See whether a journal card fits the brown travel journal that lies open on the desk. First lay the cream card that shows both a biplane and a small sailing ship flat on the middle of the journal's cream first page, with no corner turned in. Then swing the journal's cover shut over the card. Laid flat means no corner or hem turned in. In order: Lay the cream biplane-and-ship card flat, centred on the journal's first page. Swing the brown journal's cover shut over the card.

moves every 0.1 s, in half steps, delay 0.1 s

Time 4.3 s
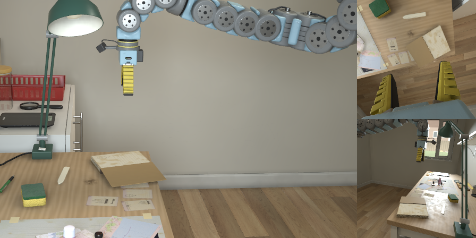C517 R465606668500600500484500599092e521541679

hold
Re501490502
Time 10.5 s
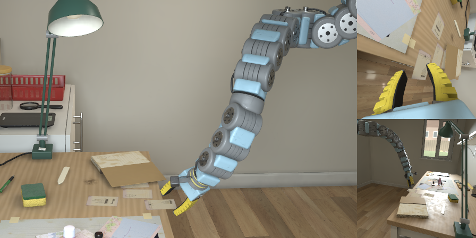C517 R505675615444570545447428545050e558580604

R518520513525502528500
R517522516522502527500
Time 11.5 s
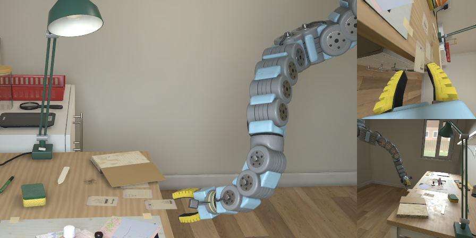C517 R510680620430542558467409527050e565600603

R475500522e484504526
R480500517e489504530
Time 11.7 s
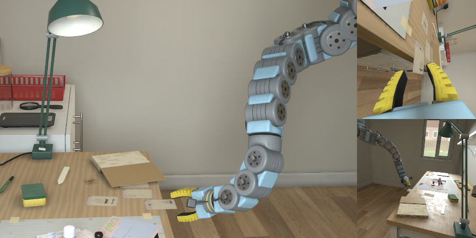C517 R507680623430542558467409527050e563600605

R488500513e493504522
Re497500504
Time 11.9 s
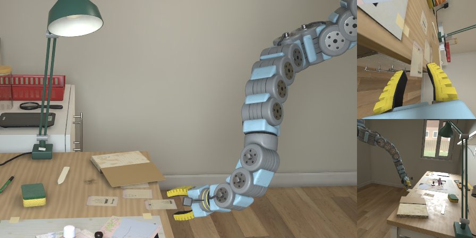C517 R505680625430542558467409527050e562601608

hold
R497498499500500500460
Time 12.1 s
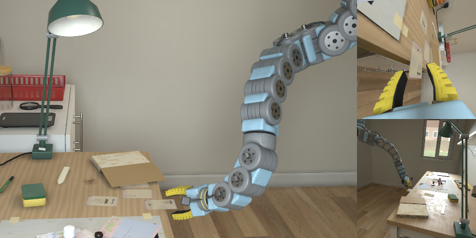C517 R505680624430542558467409527050e562601607

R499502503500500500460
R501500502500500500460
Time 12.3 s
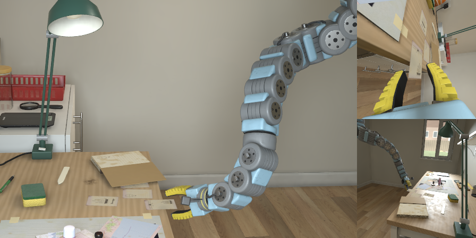C517 R505681625430542558467409527043e562601607

R500500500500500500464
hold
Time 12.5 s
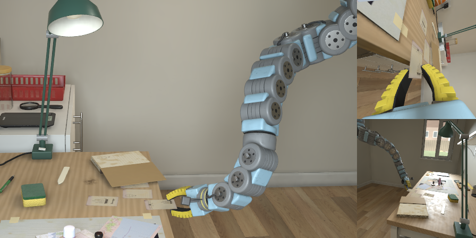C517 R505681625430542558467409527001e562601607

R500500500
R500496500
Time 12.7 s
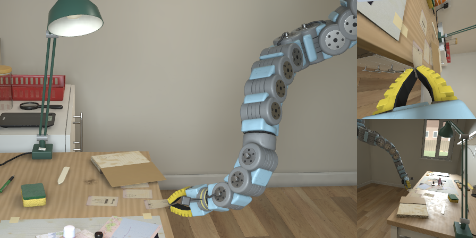C517 R505681625430542558467409527000e562601607

R500484500
R500472500
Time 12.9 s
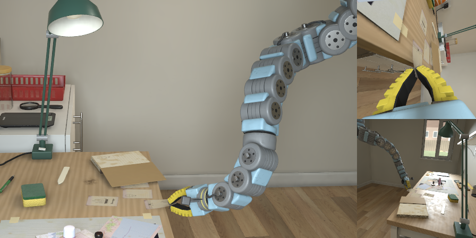C517 R505680625430542558467409527000e562599607

R493458499
R483450497
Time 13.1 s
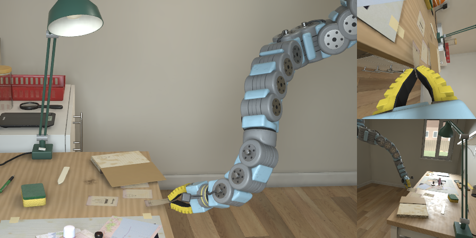C517 R505676625430542558467409527000e562595607

R462450492e484454490
R450458490e476464488
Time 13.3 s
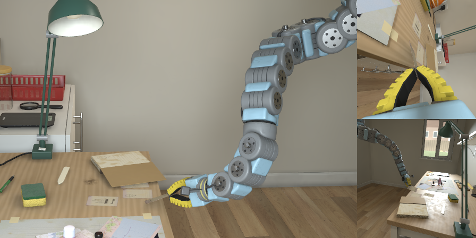C517 R502670624430542558467409527000e560589606

R453470490
R462478495
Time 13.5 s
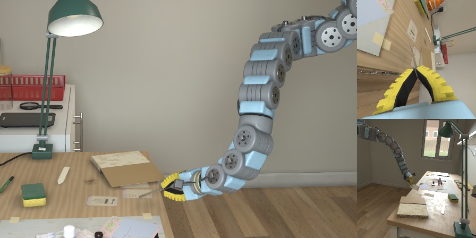C517 R496666623430542558467409527000e557587605

R482490496
hold
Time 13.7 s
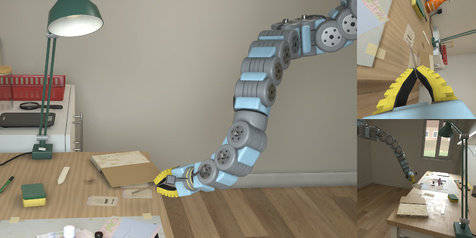C517 R493664623430542558467409527000e556586605

hold
R501500502
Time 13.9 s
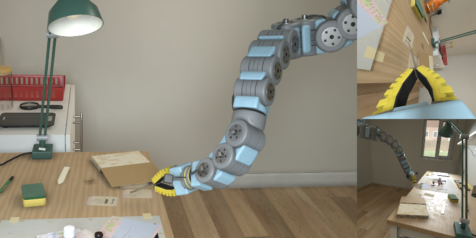C517 R493664622430542558467409527000e556586605

hold
B500495500
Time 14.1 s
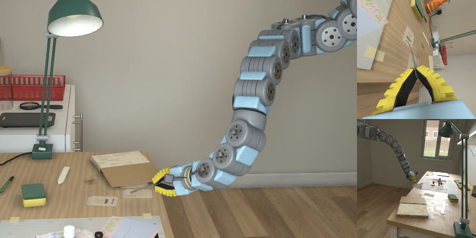C517 R493664622430542558467409527000e556586605

B500485500
B500473500
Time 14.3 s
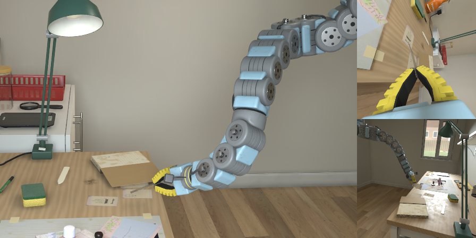C517 R493664625430542558467409527000e555586608

B500462500
B500453500
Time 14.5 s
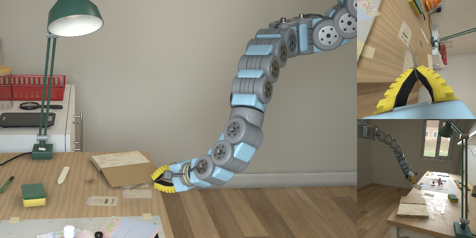C517 R491664633430542558467409527000e554586615

B500445500
B500440500
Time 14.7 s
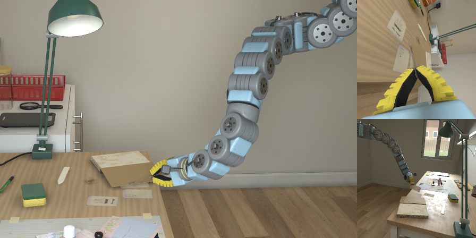C517 R489664645430542558467409527000e552586627

B500437501
B501435501
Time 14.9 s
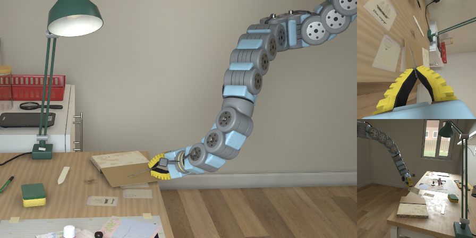C517 R487664658430542558467409527000e550586641

B501436500
B500438500
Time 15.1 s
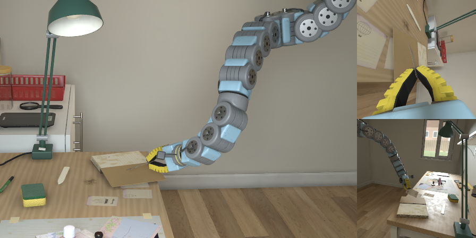C517 R484664673430542558467409527000e548586655

B500443500
B500449500
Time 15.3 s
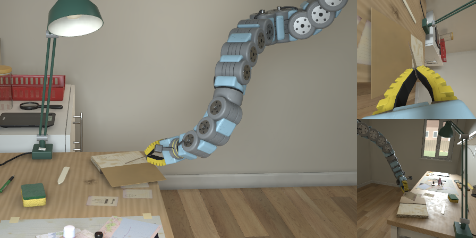C517 R483664686430542558467409527000e546586668

R499500498 B500457500
B500467500
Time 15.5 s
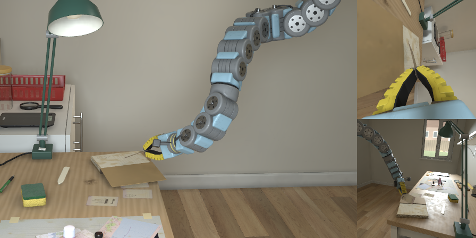C517 R481664696430542558467409527000e544586678

B500477500
B500488500
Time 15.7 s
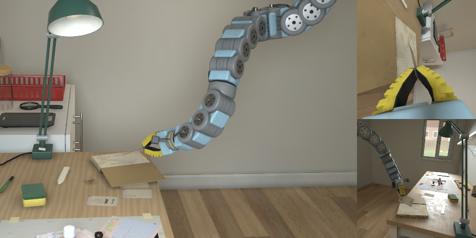C517 R480664701430542558467409527000e543586684

hold
hold
